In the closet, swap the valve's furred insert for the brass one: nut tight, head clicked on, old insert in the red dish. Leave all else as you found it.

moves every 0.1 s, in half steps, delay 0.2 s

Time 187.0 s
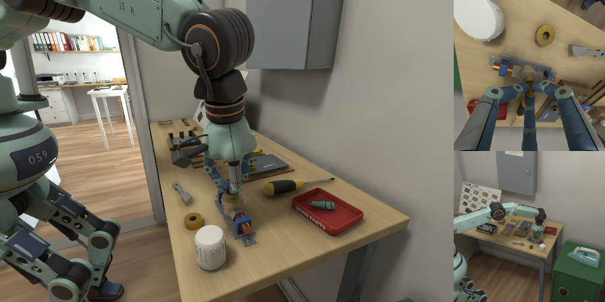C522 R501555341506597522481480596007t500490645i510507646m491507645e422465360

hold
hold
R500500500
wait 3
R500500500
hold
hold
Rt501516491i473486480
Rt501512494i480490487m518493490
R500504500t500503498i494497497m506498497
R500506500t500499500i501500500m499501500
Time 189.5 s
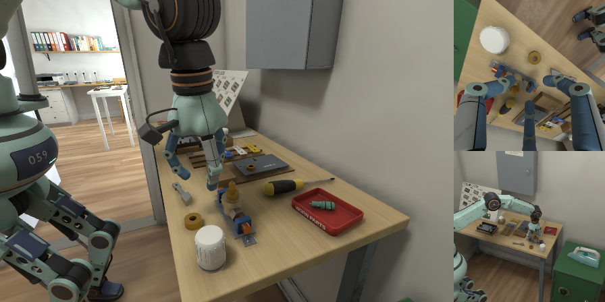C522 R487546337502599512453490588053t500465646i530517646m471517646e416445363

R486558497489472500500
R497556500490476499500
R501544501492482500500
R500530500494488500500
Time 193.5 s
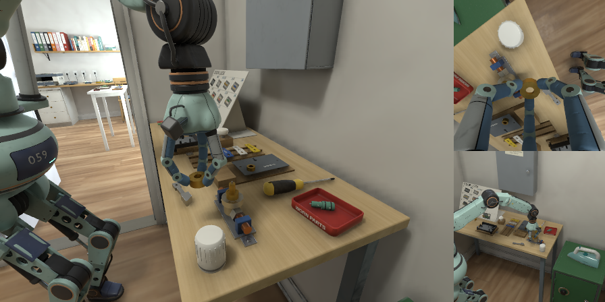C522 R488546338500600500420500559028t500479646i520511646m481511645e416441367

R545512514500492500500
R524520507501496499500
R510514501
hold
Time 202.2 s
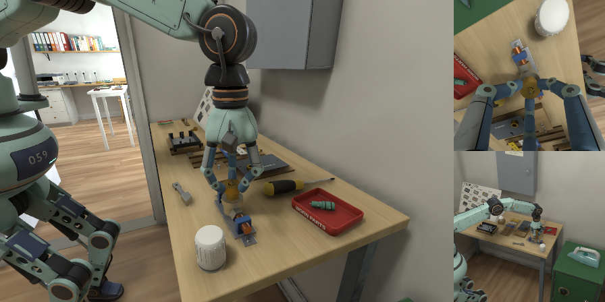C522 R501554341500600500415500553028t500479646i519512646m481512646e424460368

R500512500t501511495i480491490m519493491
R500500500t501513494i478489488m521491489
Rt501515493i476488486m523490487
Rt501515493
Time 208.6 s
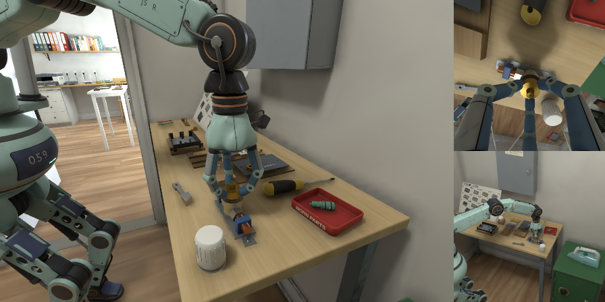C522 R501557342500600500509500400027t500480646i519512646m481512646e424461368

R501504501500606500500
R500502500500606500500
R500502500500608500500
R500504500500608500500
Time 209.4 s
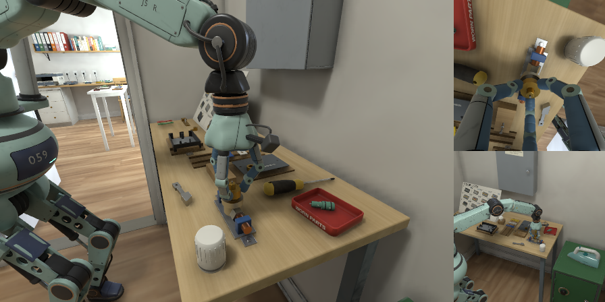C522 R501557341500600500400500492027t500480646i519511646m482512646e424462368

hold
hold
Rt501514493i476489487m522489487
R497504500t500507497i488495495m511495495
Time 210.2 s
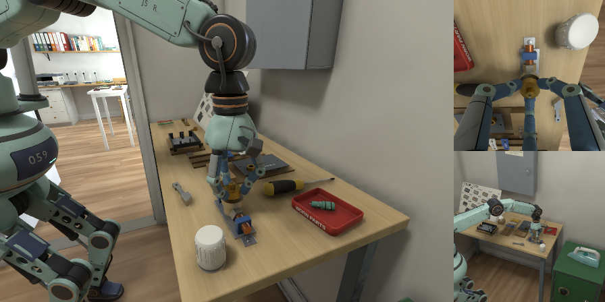C522 R501557341500600500401500516030t500478646i521511646m480512646e424462368

R500504500500490500500t500494500i504503500m495502500
R500500500500472500500
R500498500500450500500
R500498500500426500500
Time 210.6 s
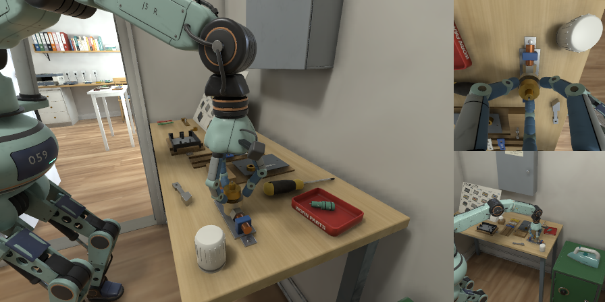C522 R501558341500600500400500509042t500471646i525515646m476515646e424462367

R500500500500408500500
R500500500500400500500
R500500500500400500500
R500500500500398500500
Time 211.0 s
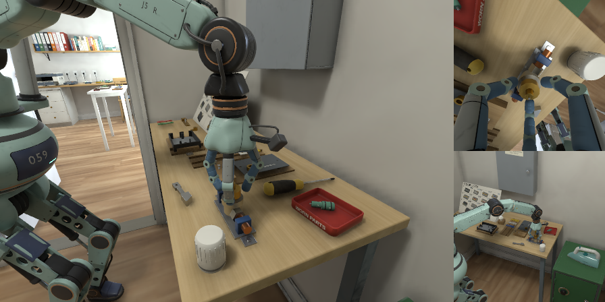C522 R500558341500600500412500452044t500470646i526515646m475515646e424462368

R500500500501398501500
R500500500501400501500
R500500500500398500500
R500500500500398500500
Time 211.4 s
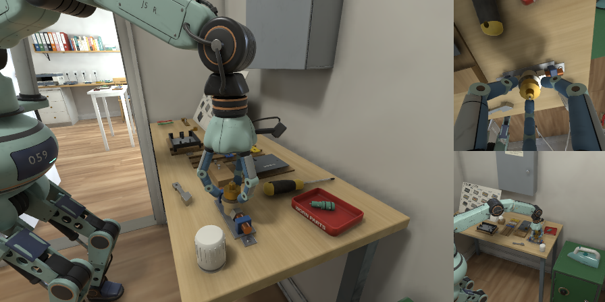C522 R501558341500600500470500405044t500470646i526515646m475515646e424462368

R500500500500400500500
R500500500499398501500
R500500500499398501500
R500502500501398501500
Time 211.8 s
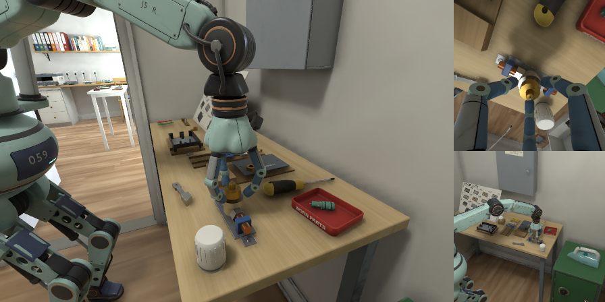C522 R501558341500600500545500411044t500470646i526515646m475515646e424462367

R500500500501400501500
R501500499500400500500
R500500500500398500500
R500500500499398501500
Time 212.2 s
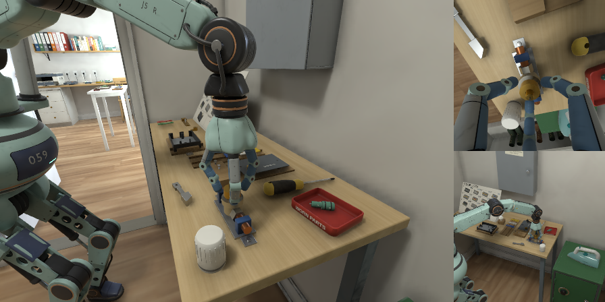C522 R501558341500600500595500468044t500470646i526515646m475515646e424462367

R500500500499398501500
R500500500501398501500
R500500500501400501500
R500500500500414500500
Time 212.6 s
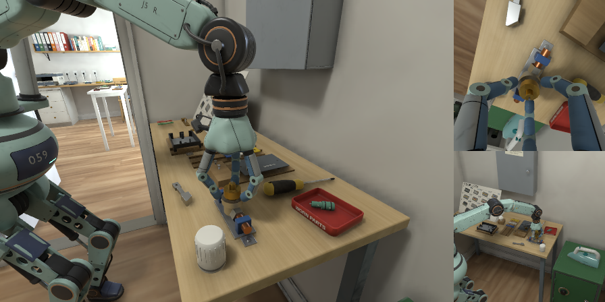C522 R501558341500600500591500542044t500470646i526515646m475515646e424462368

R500500500500432500500
R500500500500462500500
R500500500
hold
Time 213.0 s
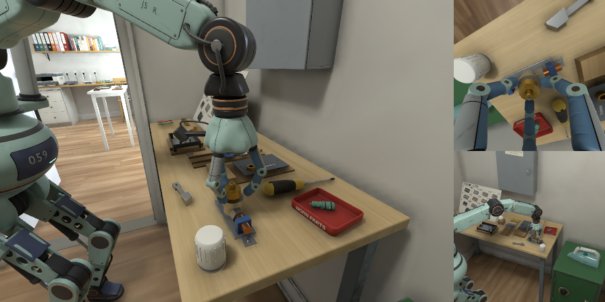C522 R501558341500600500552500585044t500470646i526515646m475515646e424462367

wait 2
Rt500504500i496498500m503498500
hold
R501500501t500504500i496498500m503498500
Rt500504500i496497500m503498500
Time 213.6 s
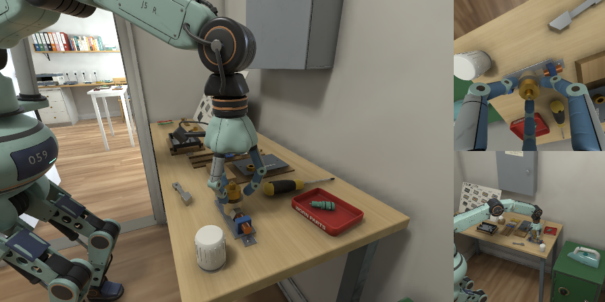C522 R501558341500600500551500586043t500471646i525515646m475515646e424462367

R500500500500502500500t500504500m503498500
Rt500499500i496498500m503498500
R500500500500504500500i501500500m503498500
R500500500500510500500t500501500i499499500m500499500
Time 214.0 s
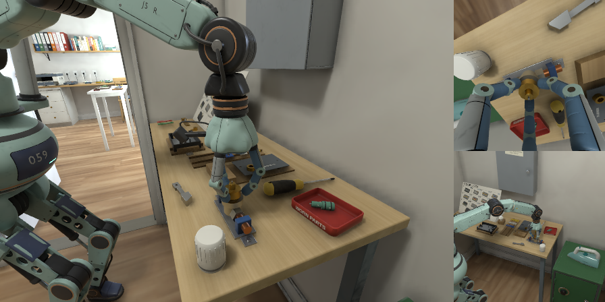C522 R501558341500600500551500586033t500475646i521512646m479512646e424462367

R500500500500526500500t500509498i491495496m508495497
R500500500500548500500t500514495i484491492m514492492
R500500500500574500500t500511496i486493494m512492494
R500500500500592500500t500511495i485492493m513491493
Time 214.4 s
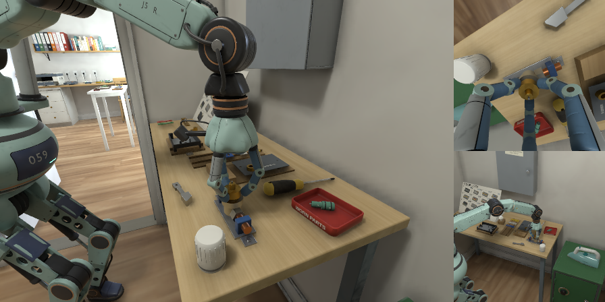C522 R501558341500600500560500580031t500476646i520511647m480512646e424462367

R500498500500598500500t500512495i484491492m514490493
R500498500500602500500t500513494i483490491m515490492
R500498500499602499500t500515493i481489489m518489490
R500498500499602499500t500516493i479489488m519488489
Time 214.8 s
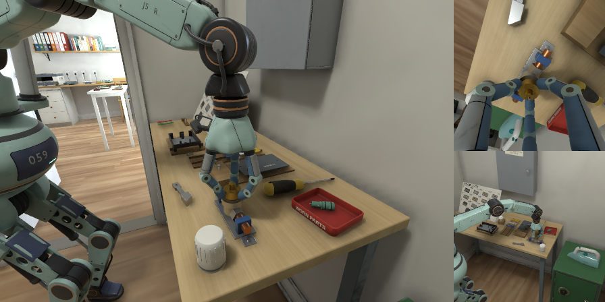C522 R501558341500600500596500529029t500477646i519511646m481512646e424463367

R500498500501602499500
R500498500501602499500m519487489
R500498500499600499500
R501498501499602499500
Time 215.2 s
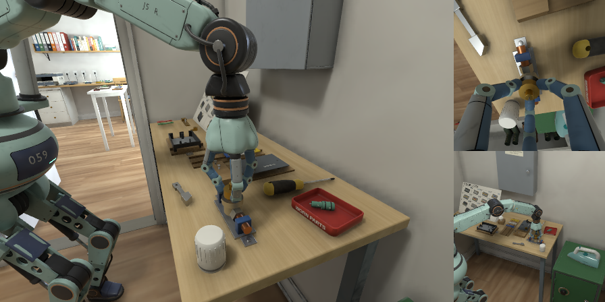C522 R501558341500600500589500454028t500478646i519511646m481512646e424463367

R501498501500602500500
R500498500501604499500
R500498500500604497500
R501498501499600499500
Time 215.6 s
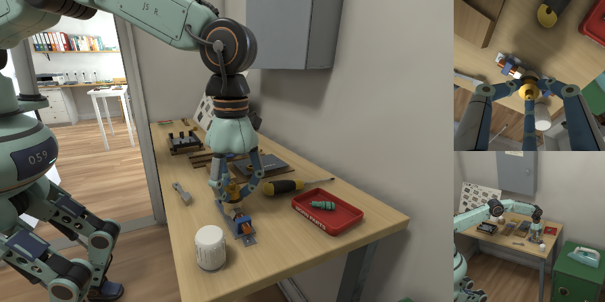C522 R501558341499600500533500406028t500478646i518511646m481512646e424463367

R501498501499600499500
R501498501499602499500
R501498501500602500500
R501498501500602500500
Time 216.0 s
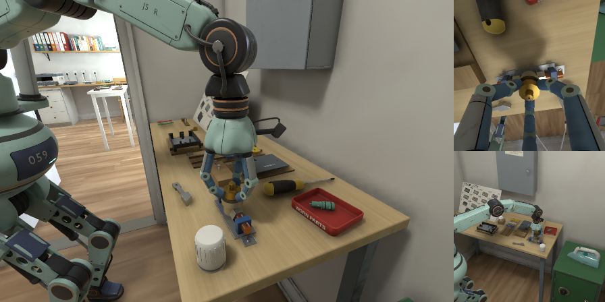C522 R501558341500600500458500409028t500478646i518512646m481512646e424463367

R501498501499602499500
R501498501499600499500
R501498501499586499500
R501498501500568500500
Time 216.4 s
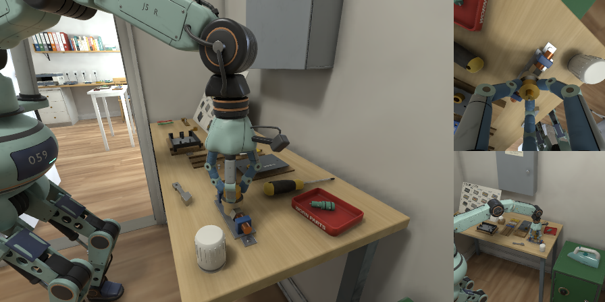C522 R501558341500600500406500465028t500478646i519512646m481512646e424463367

R501498501500538500500
hold
hold
Rt500512495i484490492m514490493
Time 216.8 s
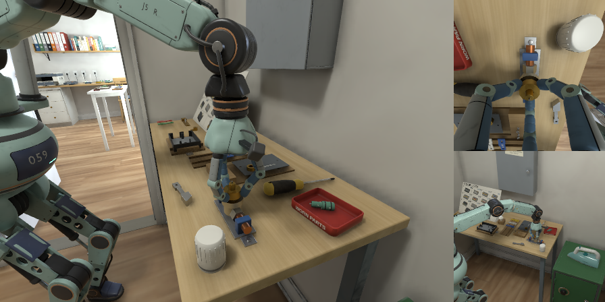C522 R501558341500600500401500514028t500478646i519512646m481512646e424463367

Rt500504499i494497498m505496498
R500498500t500499500i501501500m499500500
R499500501500498500500t500497500i502501500m497501500
R499500501500496500500t500495500i504502500m496502500
R500500500500490500500
R500500500500472500500t500498500
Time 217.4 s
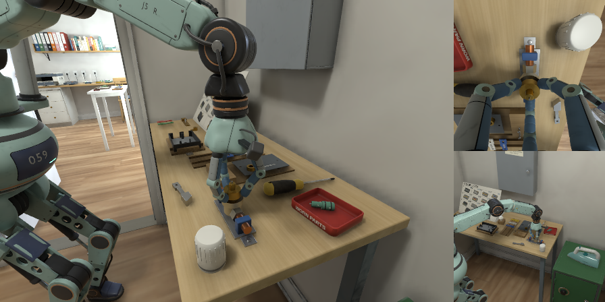C522 R501558341500600500401500514032t500476646i521513647m480513646e424462367

R500502500500450500500t500499500i502501500m498501500
R500500500500426500500t500499500
R500500500499408501500t500498500m498500500
R500500500499400501500i501500500
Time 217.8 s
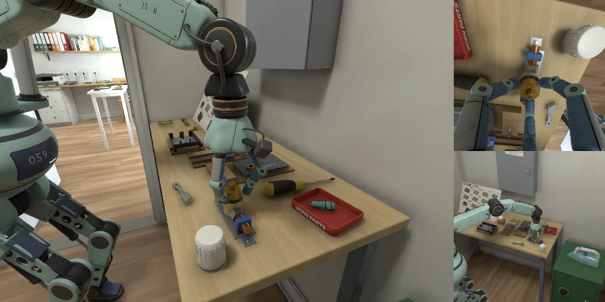C522 R501558341500600500400500492039t500473646i524514647m477515646e424462367

R500500500501398501500
R500500500501398501500
R499500499500398500500
R500500500500398500500
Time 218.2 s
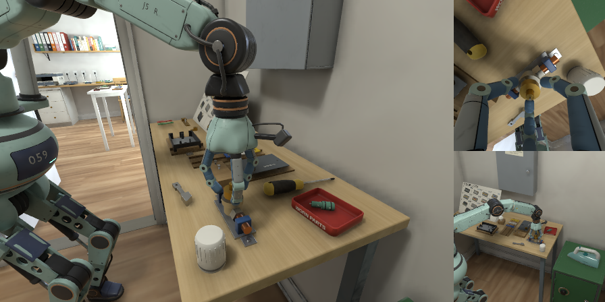C522 R501558341500600500431500428042t500471646i525515647m475515646e424463368

R500500500500396500500
R500500500501398501500
R500500500501398501500
R500500500500398500500
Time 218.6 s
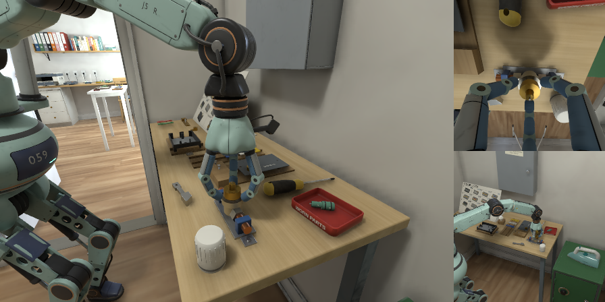C522 R501558341500600500501500400043t500471646i525515647m475515646e424462368

R500500500500396500500
R500500500500396500500
R500500500499400501500
R500500500499400501500
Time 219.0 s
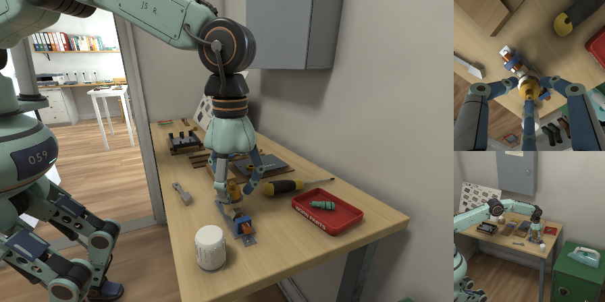C522 R501558341500600500571500430043t500471646i525515647m475515646e424462367

R500500500501398501500
R500500500501398501500
R500500500500396500500
R500500500500398500500
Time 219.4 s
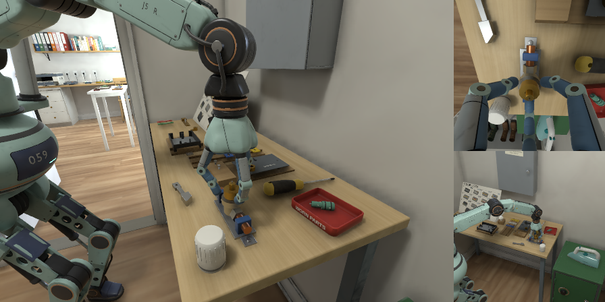C522 R501558341500600500600500499043t500471646i525515647m475515646e424462367

R500500500500400500500
R500500500499414501500
R500500500499432501500
R500500500500462500500
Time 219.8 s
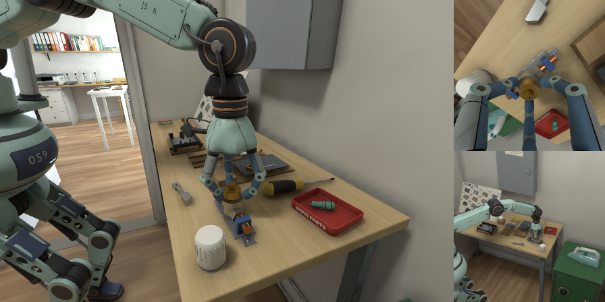C522 R501558341500600500573500569043t500471646i525515647m475515646e424462367

R500500500500486500500
hold
hold
hold
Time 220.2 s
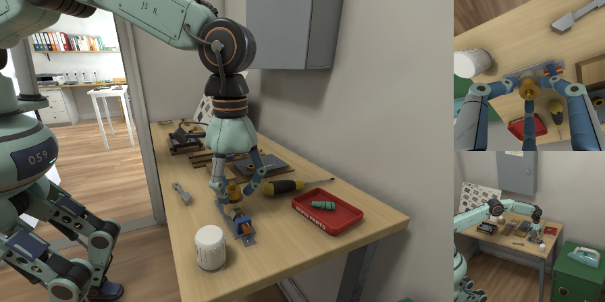C522 R501558341500600500547500588043t500471646i525515647m475515646e424462368

Rt500504501i495497500m504498501
hold
R500500500500502500500t500505500i495497500m504498500
Rt500506500i495497500m505497500
Rt500506500i495497500m505497500
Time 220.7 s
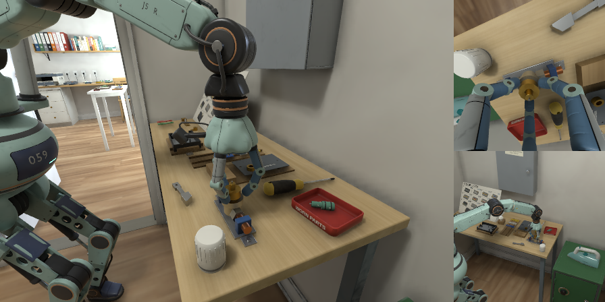C522 R501558341500600500547500588035t500474647i521512647m478513647e424462368

R500500500500502500500t500501499i498499499m501499499
R500500500500504500500t500507496i490494495m509495495
R501500501500510500500t500514493i482490490m517490490
R500500500500528500500t500518492i478487487m522487488
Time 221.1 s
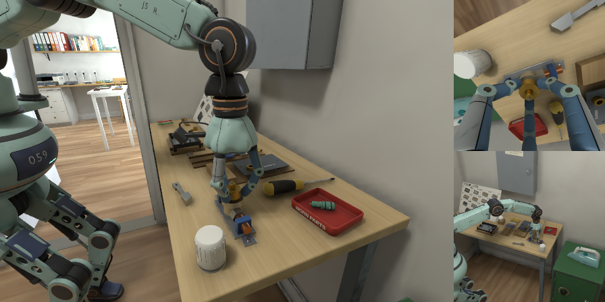C522 R501558341500600500548500587032t500476647i520512647m479512647e424462368

R500498500500548500500
R500498500500572500500m520488489
R500498500500592500500
R500498500500600497500i478489488
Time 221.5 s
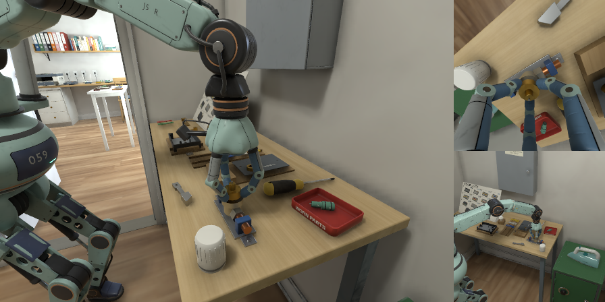C522 R501558341500600500570500571028t500478646i519510646m481511646e424463368

R500498500499604499500
R500498500500604500500
R500498500500602500500
R500498500499602499500
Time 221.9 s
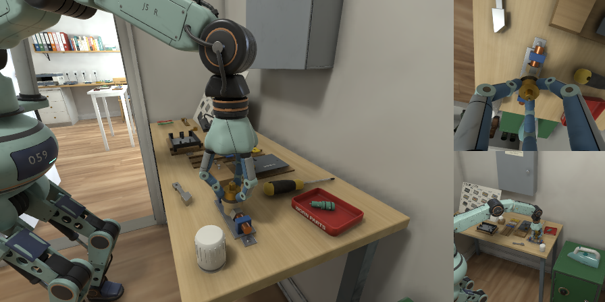C522 R501558341500600500600500503028t500478646i519510646m481512646e424463367

R500498500499602499500
R500498500501602499500
R500498500501604499500
R500498500499604499500
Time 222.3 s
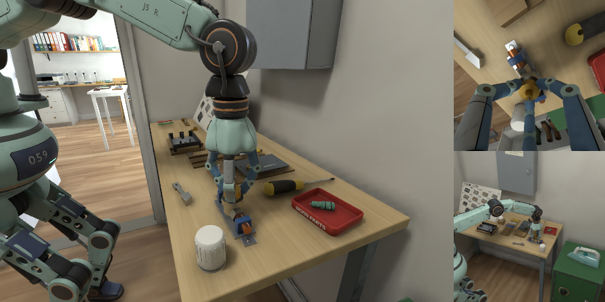C522 R501558341500600500574500433028t500478646i519510646m481512646e424463368

R500498503499602499500m519487489
R501498501500604500500
R500498500500602500500
R500498500499604499500
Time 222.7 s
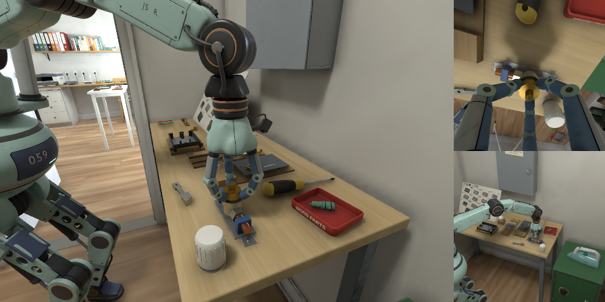C522 R501558341500600500505500400028t500478646i519511646m481512646e424462367

R500498500499602499500
R500498500500602500500
R501498501501604499500
R501498501499604499500
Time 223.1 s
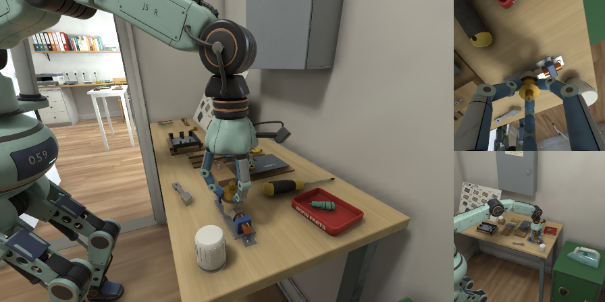C522 R501558341500600500434500425028t500478646i519511646m481512646e424463367

R500498500499600499500
R501498501500586500500
R501498501500566500500
R501498501500538500500
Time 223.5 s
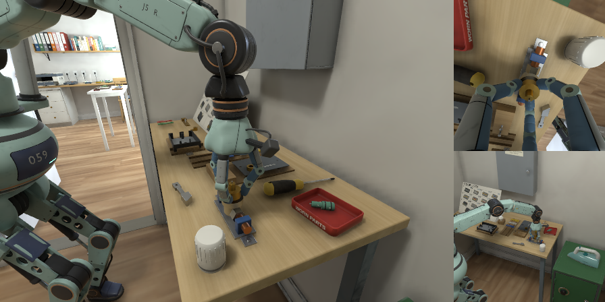C522 R501558341500600500400500491028t500478646i519511646m481512646e424463367

R501498501500514500500
hold
Ri477489487m519486489
hold
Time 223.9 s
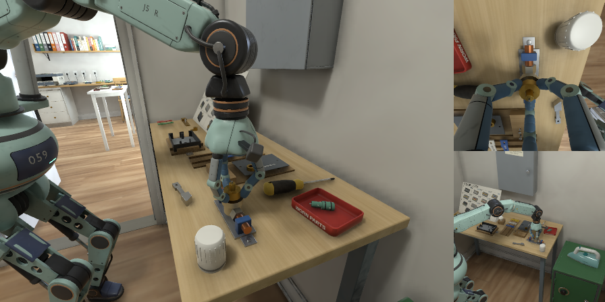C522 R501558341499600500401499516028t500478646i519511646m481512646e424463367

hold
Rt500508497i488494495m510493496
Rt500499500i500499500m501500500
R499498501t500498500i502501500m498501500
R499500501499496499500t500496500i503502500m497502500
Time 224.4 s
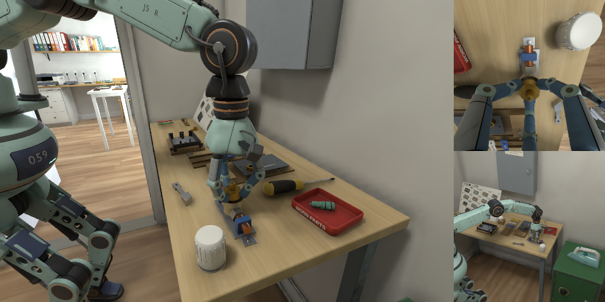C522 R501558341499600500401499516028t500478646i519511647m481512646e424463367

R500500500500494500500t500494499i505503499m495502499
R500500500500490500500t500495500i505503499m495502500
R500502500500474500500i503502500
R500500500500452500500
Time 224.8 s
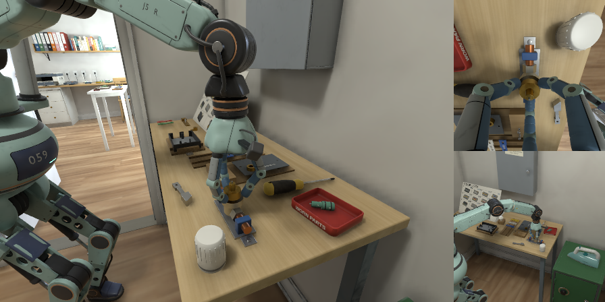C522 R501558341500600500401500513037t500474646i523513647m478514646e424463368

R500500500500424500500
R500500500501404501500
R500500500501396501500
R500500500500394500500
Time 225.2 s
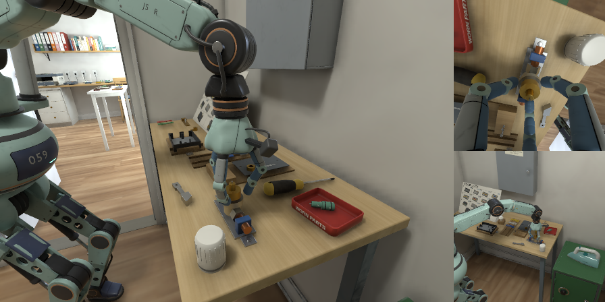C522 R501558341500600500403500478044t500470646i526515647m475515646e424462368

R500500500500394500500
R500500500500394500500
R500500500500392500500
R500500500500396500500
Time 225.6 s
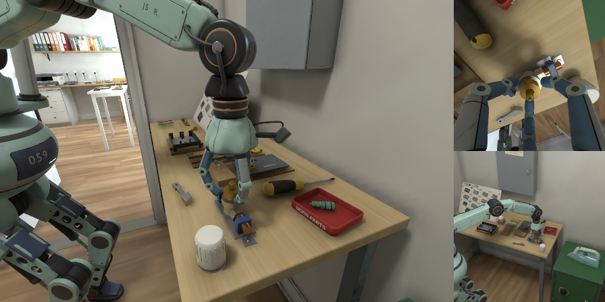C522 R501558341500600500447500415044t500470646i526515647m475515646e424463368

R500500500500394503500
R500500500500394503500
R500500500500394500500
R499500499500394500500
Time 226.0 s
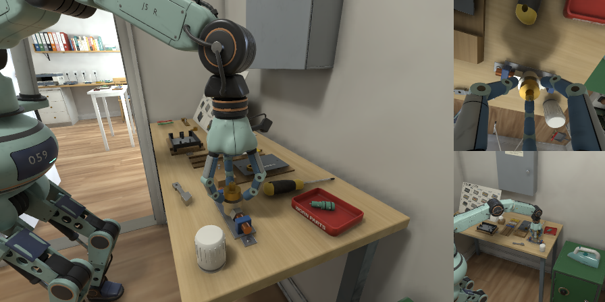C522 R501558341500600500524500403044t500470646i526515647m475515646e424463368

R499500499501394501500
R500500500501396501500
R500500500500396500500
R500500500500394500500
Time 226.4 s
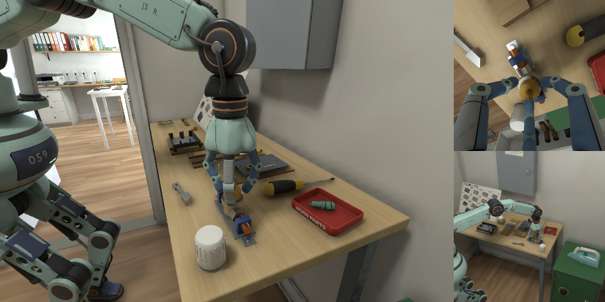C522 R501558341500600500587500450044t500470646i526515647m475515646e424463367

R500500500499394501500
R500500500499396501500
R501500501500394500500
R500500500501394501500
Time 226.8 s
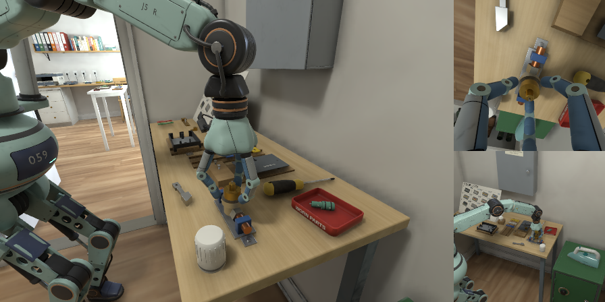C522 R501558341500600500596500527044t500470646i526515647m475515646e424463367

R500500500501394501500
R500500500500396500500
R500500500500410500500
R500498500499430501500
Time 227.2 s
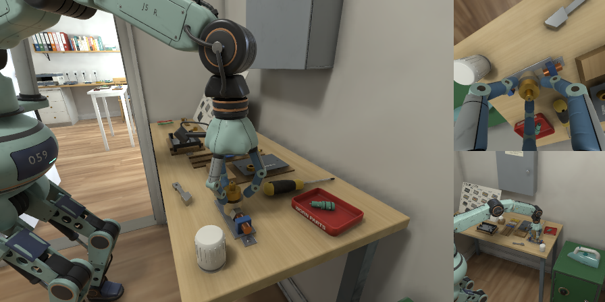C522 R501558341500600500548500588044t500470646i526515647m475515646e424463367

R500500500500462500500
R500500500500488500500
hold
hold
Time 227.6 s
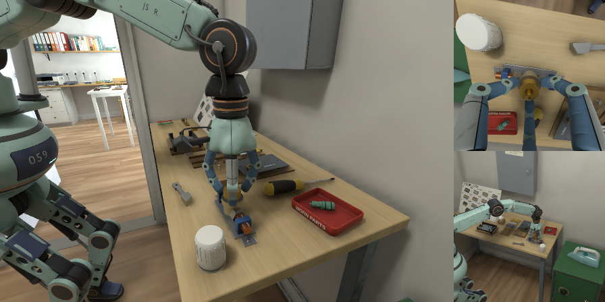C522 R501558341500600500499500600044t500470646i526515647m475515646e424463367

Rt500505500i496497500m504497500
hold
Rt500505500i495497500
Rt500505500i495497500m504498500
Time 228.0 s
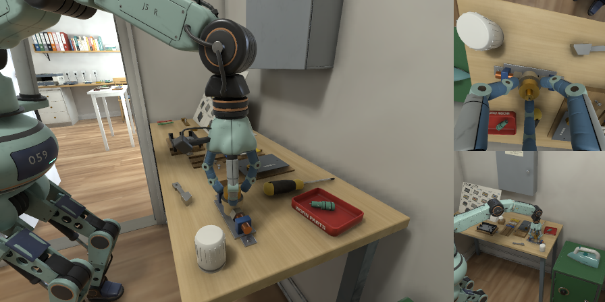C522 R501558341500600500498500600039t500473646i524514647m476514647e424463367

R501500501500502500500t500502500i495497500m504498500
Rt500499500i499500500m502499500
Rt500509496i488493494m510494495
R500502500500502500500t500519492i478488487m520488489
